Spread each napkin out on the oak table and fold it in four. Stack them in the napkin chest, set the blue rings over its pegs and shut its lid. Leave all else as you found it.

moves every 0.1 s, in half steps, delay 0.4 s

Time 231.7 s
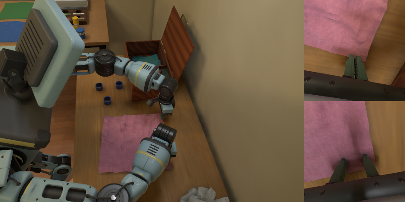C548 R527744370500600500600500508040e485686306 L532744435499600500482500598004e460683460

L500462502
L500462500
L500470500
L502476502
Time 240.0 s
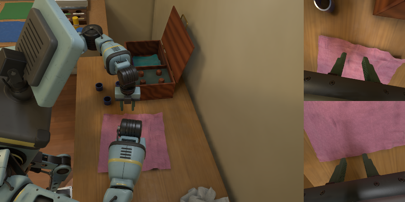C548 R502728365499600500600501508040e481678291 L494727432499600500600501508040e444672492

R574516507 L578510496
R566516505 L570512495
R554516504 L556514495
R540514504 L542512496
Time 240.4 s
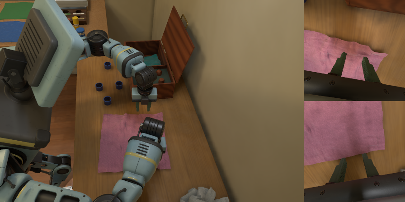C548 R520730366499600500600501508040e484678298 L513728432499600500600501508040e452673481

R522508503 L524508499
hold
hold
hold
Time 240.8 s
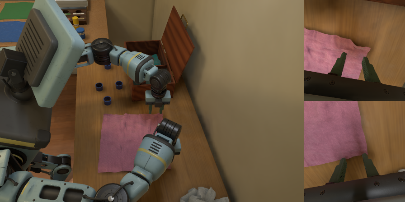C548 R530733367499600500600501508040e485680306 L523730431499600500600501508040e457675470

R500510500 L500510502
R500520500 L500522502
R498528502 L498534504
R498532502 L498540506e498514506
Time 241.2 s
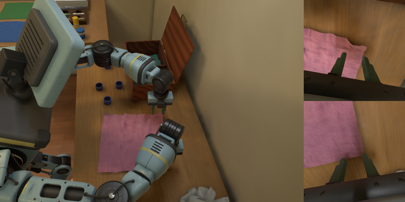C548 R531733367500600500600500508040e485680306 L524731431500600500600500508040e457676469

R498534502 L498542506
R498534502 L498540504
R500528502 L498534504
R500518500 L500524504
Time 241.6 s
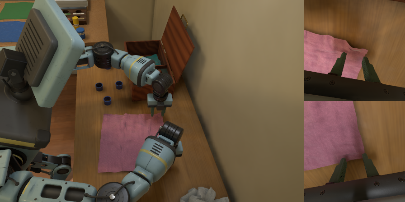C548 R531739367500600500600500508040e485683306 L524738432500600500600500508040e457679470

R500510500 L500510502
hold
L500506502500500500500
hold
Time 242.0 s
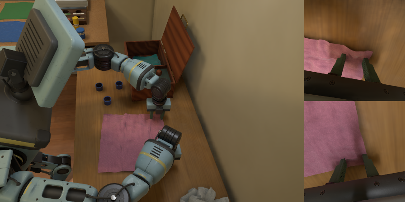C548 R531744367500600500600500508040e485686306 L524744433500600500600500508040e457682470

hold
R498506500500500500496 L500504502500500502496
hold
R500504500500500502496
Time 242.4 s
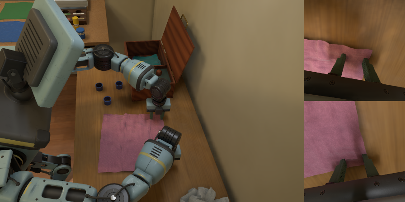C548 R531744367500600500600500508040e485686306 L523744433501600500600499508041e457682471

L498506500500500500496
R500506500500500500496
L498506500500500502496
R500504500500500500496 L500506500
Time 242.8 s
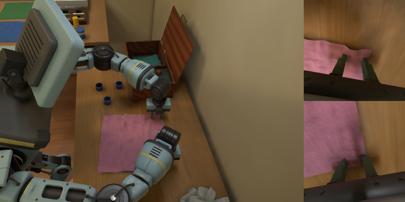C548 R530744367500600500600500508032e485686306 L524744433501600500600499508033e457682471

L500506500500500502496
R500506500500500502496
L498506500500500502496
R500504500500500500496
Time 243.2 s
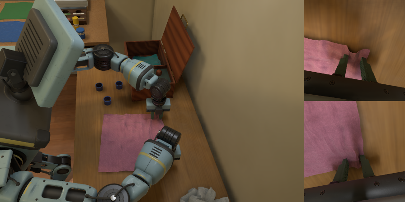C548 R530744368500600500600500508025e485686306 L524744433501600500600499508026e457682471

L498506500500500500496
R500506498500500500496
L500506500500500502496
R500504500500500502496
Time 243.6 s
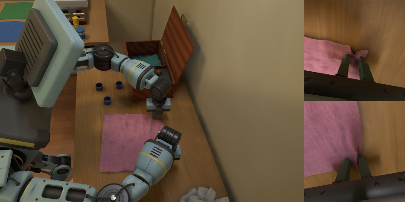C548 R530744368500600500600500508018e485686306 L524744433500600500600500508022e457682471

L500506500500500502496
R500506500500500500497
L498506500502500500497
R500504498500500500497
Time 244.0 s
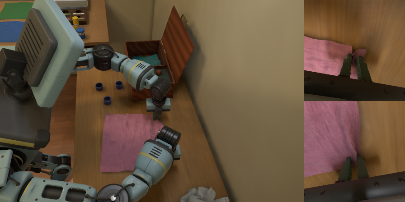C548 R530744368500600500600500508010e485686306 L524744433501600500600500508015e457683471

L498506502500500502497
hold
L500506502500500502497
hold
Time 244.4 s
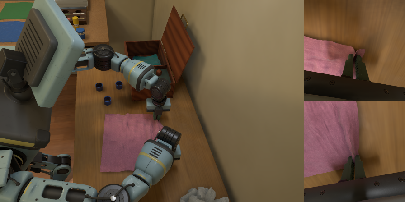C548 R530744367501600500600499508002e485686306 L524744433501600500600499508008e457682471

R500506500500500502506
L498506500500500500506
hold
hold
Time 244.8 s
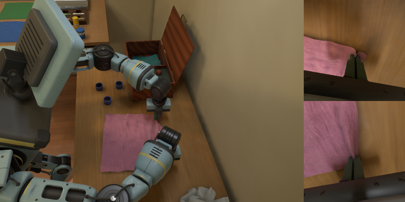C548 R530744367501600500600499508002e485686306 L524744433500600500600500508002e457683471

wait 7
R494494500 L496494502
R490482498500500498500 L490482500502500500500
R484470497500500496500 L484470499500500496500
R478462497500500496500 L478462497500500496500
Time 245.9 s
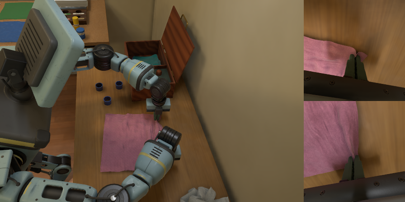C548 R530744367500600500600500508002e485686306 L523744433501600500600499508002e457683471

R474460497500500494500 L474460499500500496500e487470527
R470462497500500494500 L472462497500500494500
R468464497500500494500 L470464497500500494500
R466464496500502494500 L468466497500500494500
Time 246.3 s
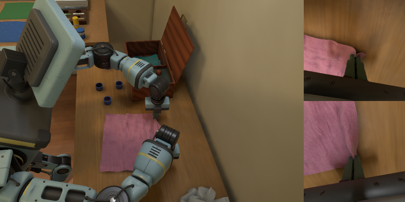C548 R527739367502600500600498508002e484683302 L520739433503600500600497508002e455679475

R466466496500502494500 L468466497500500494500
R466466496500500494500e495474482 L466466496500500494500
R462470496500500494500 L464468496500500494500
R460472496500500494500 L462472496500500492500
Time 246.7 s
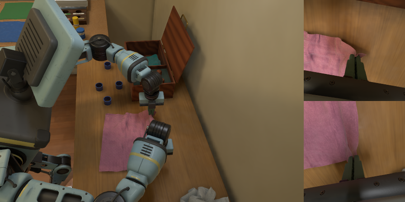C548 R520730366508600501599492508002e483679297 L513731432508600501599492508002e451674482

R458474496500500492500 L460476496502502492500
R458476494500500492500 L460478496502502492500
R456484494502500492500 L458482496500500492500e481484523
R454494496502500492500 L458492494500500492500e481488521
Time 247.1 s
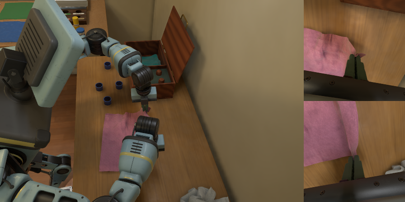C548 R512723366513599501599487508002e482674292 L506723431514599501599486508002e447670488

R454504496500500492500 L456504496500500492500e481498523
R454512496500500492500 L456512496500500492500e483504521
R456516496500502492500 L458516496500500492500e485502517
R456518494500502492500 L458520496500500492500
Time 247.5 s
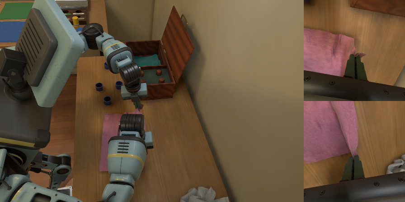C548 R502720365520598502598480507002e480672288 L496720430521598502598479507002e443667493

R458522494500500492500 L460524496500502494500
R460528496500500492500 L462528496500502494500
R462530496502500494500 L464530494500500494500
R464532496502500494500 L466532496502500494500
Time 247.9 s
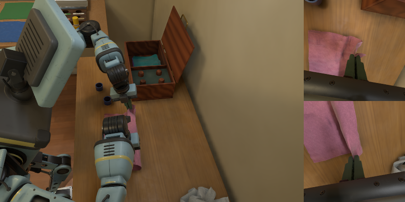C548 R493722364526597502596474506002e480673286 L488722429526596502596474507002e439668498

R466536496500500494500 L468534497502500494500
R468536499500500494500 L470536497500500494500
R472534499500500496500e504516510 L474536499500500494500
R478532497500500496500e504512506 L478532499500500494500
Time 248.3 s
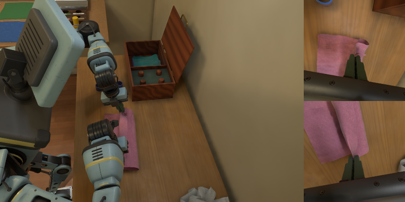C548 R483730363532595503595468506002e480677286 L479730428532595503595468506002e438671500

R484528497500500496500 L484528497e502512498
R488522499 L488520497500500498500
R492510500500500498500 L494510500
L498504500
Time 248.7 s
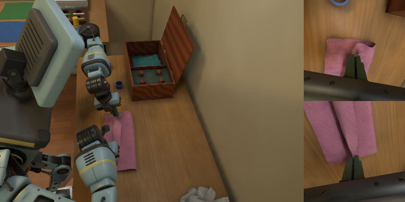C548 R477737363536593503593464506002e480681288 L473737428536593503593463506002e437676501

R500500500
hold
hold
hold
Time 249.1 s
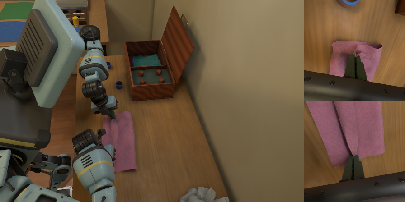C548 R475740362537593503593463506002e481682289 L471740428537593503593463506002e437677501

R500500500500500500530 L500500500500500500530
hold
hold
hold
hold
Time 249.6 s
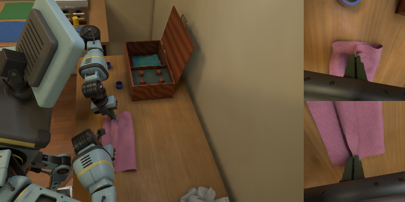C548 R475740362537593503593463506002e481682289 L471740428537593503593463506005e437677500

hold
hold
hold
hold
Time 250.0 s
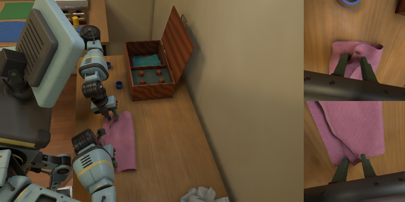C548 R475740362537593503593463506032e481682289 L471740428537593503593463506032e437677500

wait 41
R498500500500500504500 L496500500500500504500
R490502500499500512500 L488500499500500510500
R482502497499500520500 L478500499499500518500
R474502497497500526500 L468502499497500528500
R468500499497500528500 L462500498497500530500
R466498498497500526500 L460498498497500526500
R470492499497500520500 L464492496499500520500
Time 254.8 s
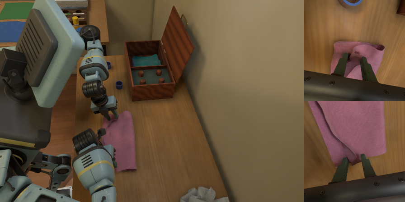C548 R474741362531595503595469506032e480683288 L469740428532595503594468506032e437677500

R478484499499500512500 L474486499499500512500
R488476499 L486476499
R494468498500500502500 L494468500e496474502
R498464500 L498464500
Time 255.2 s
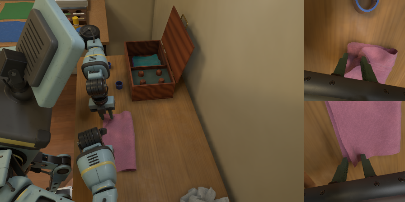C548 R467740362512599501599488506032e480683288 L461740427512599501599488507032e437677501

R500466500 L500464500
R500472500 L500472500
R500478500 L500478500
R500488500 L500488500
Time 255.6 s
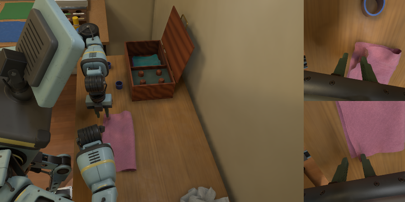C548 R465734362509600501599491507032e480679287 L458734427509600501599491507032e436672501

L500496500
hold
R500500500
hold
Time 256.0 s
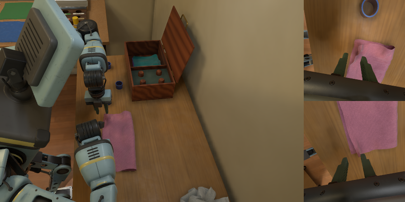C548 R464728362508600501599492507032e480677288 L458728427509600501599491507032e436669501

R504500500500500500481 L506500502500500500481
R514502499 L516502505
R522506495 L524506505
R526508495 L530510507
R526512497 L532512507
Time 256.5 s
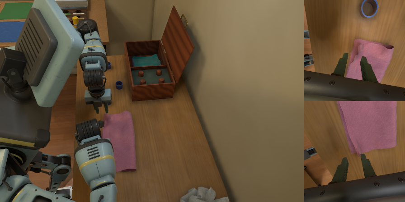C548 R465728362508600501599492507032e480677287 L458728427509600501599491507032e436670501

R526516497 L532516507
R524520497 L526520505
R518522499 L518520503
R512528501 L514524501
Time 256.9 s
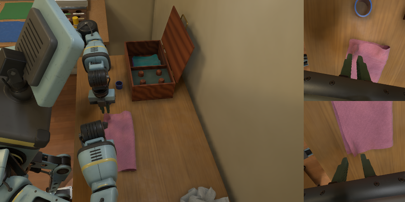C548 R470730361508600501599492507018e479678285 L465730429509600501599491507013e436671501

R510534500e500512502 L512530499
R508534500 L508530496e506510496
R504528502 L502526498
R492520500 L490522502
